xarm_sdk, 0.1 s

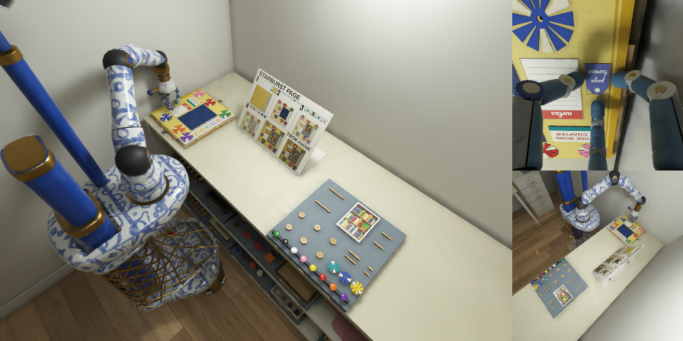R 428 423 34, 0 0 -100, 50 87 0, 38, tips 0 -27 147, 23 14 147, -23 13 146. Base. Camera -66 -736 983, 42 45 -79, 73 -69 0
arm.set_servo_cartesian([428.1, 423.0, 34.3, 180.0, -0.2, 150.1])
arm.set_gripper_position(225)
arm.move_thumb(0.0, -26.9, 146.6)
arm.move_index(23.4, 13.9, 146.8)
arm.move_middle(-22.7, 13.3, 146.5)
base.move(0.0, 0.0, 0.0)

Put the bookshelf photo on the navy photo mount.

arm.set_servo_cartesian([428.2, 423.2, 37.0, 180.0, -0.2, 150.1])
arm.set_gripper_position(228)
arm.move_thumb(0.0, -26.3, 146.5)
arm.move_index(22.9, 13.4, 146.8)
arm.move_middle(-23.1, 13.4, 146.8)
base.move(0.0, 0.2, 0.0)
